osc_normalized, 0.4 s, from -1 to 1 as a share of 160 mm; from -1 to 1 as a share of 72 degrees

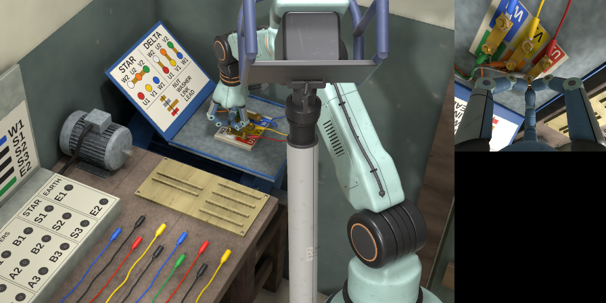R 560 92 43, 1 0 -100, -80 60 -1, 8, tips 0 -12 132, 10 5 132, -11 6 132. Base. Camera -847 685 1344, 68 -28 -67, -37 -93 2

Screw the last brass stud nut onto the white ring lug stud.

[0.004, -0.011, -0.044, 0.000, 0.000, 0.000, 1.00, 0.000, 0.000, 0.000, 0.000, 0.000, 0.000, 0.000, 0.000, 0.000, 0.000, 0.000, 0.000]
